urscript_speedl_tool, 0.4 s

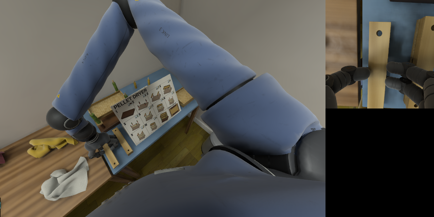R -326 666 196, 0 100 0, 76 0 66, 28, tips 0 -29 160, 15 21 160, -15 21 160. Base. Camera 1481, 0 80 60, 100 0 0

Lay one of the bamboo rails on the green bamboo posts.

speedl(in_tool([0.008, 0.005, -0.227, 0.00, 0.00, 0.00]), a=5)
rq_move(233)
set_thumb([0.000, 0.003, -0.003])
set_index([0.000, 0.000, 0.000])
set_middle([0.000, 0.000, 0.000])
set_base([0.000, 0.000, 0.000])
